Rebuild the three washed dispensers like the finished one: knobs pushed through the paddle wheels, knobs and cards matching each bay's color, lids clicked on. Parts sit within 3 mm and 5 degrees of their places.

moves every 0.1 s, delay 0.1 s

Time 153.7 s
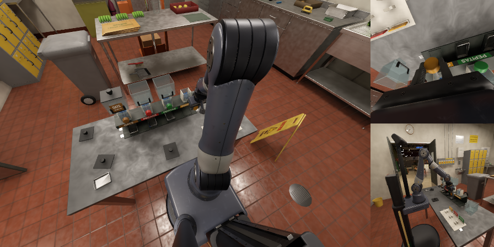C557 R516648377488595529408501461035e523529304 E476556

R497502508
hold
hold
hold
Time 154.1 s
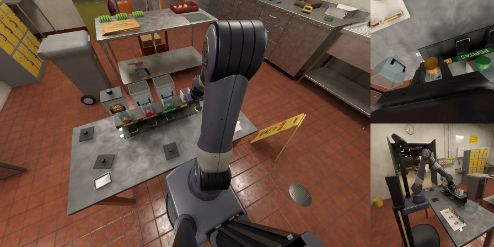C557 R513649382489595529408500462035e521531308 E476556

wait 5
R501499499
hold
hold
hold
R499500503500499500500
R498500506500498501500
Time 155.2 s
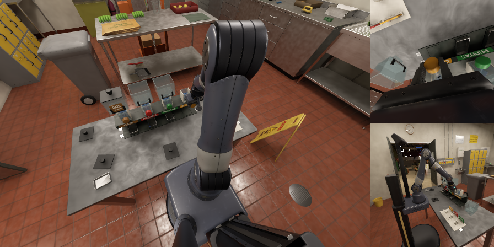C557 R513649381489595529408500462035e522530308 E476556

R498500506500498501500
R498500505
R498498504
R498497504500500500490
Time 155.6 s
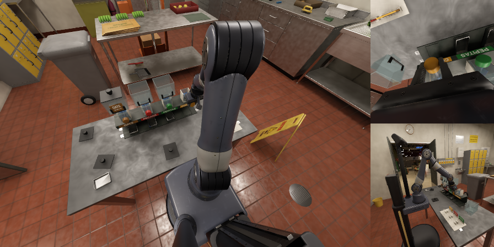C557 R512649384487595528408500460035e521531310 E476556

R499497504
R499497503
R499497502
R499498501501500500500
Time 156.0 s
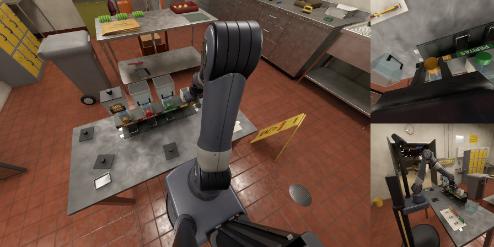C557 R512648385487595528408499460034e521532311 E476556

hold
hold
hold
hold
R498500505
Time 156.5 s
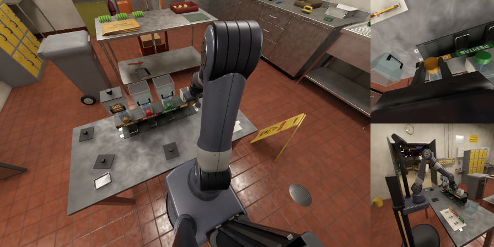C557 R512648386487595528408500460034e521531310 E476556

R496501509
R494503514
R492504520
R491504522
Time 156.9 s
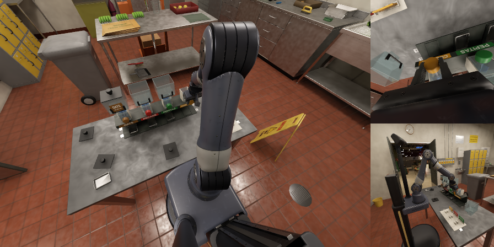C557 R510648389487595528409500460034e520532313 E476556

R491503522
R491503522
R491503521
R492503519
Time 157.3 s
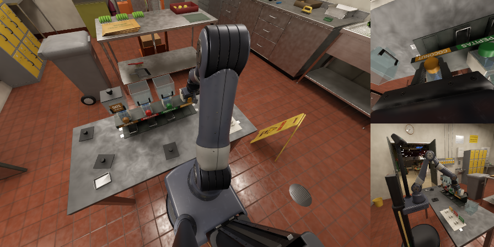C557 R508649395488595527409500460034e519535318 E476556

R493503517
R494502514
hold
hold
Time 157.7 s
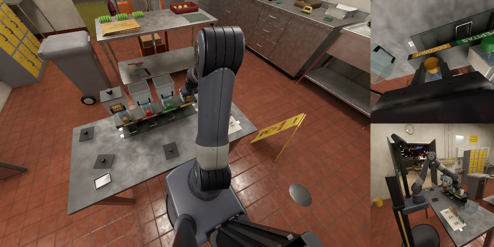C557 R506650398488595527408500460034e518537321 E476556

hold
R500502503506500502500
R501504499510500504500
R501506497511500505500
R501507497509500505513
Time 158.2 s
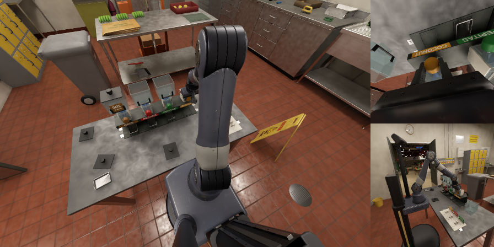C557 R507650397485593534408500460034e519536319 E476556

R501504499506500503500
hold
hold
R501499498
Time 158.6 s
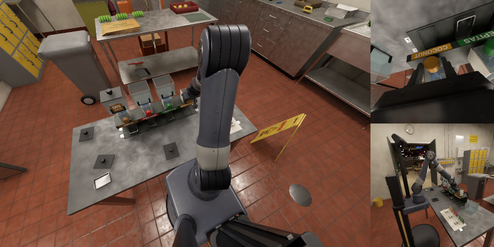C557 R507652396481588543408500460047e520535318 E476556

R504494493
R507487487
R511481481500500499500
R517481479499500499525
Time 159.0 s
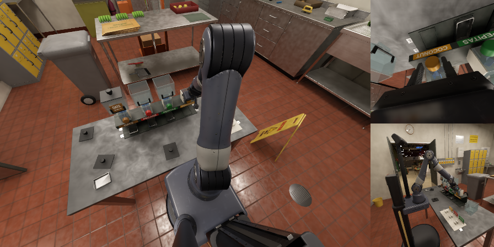C557 R508650394481588543408500460047e521533314 E476556

R534492484497502498500
R549505491494503496500
R559515496492503495500
R562519498491502494500
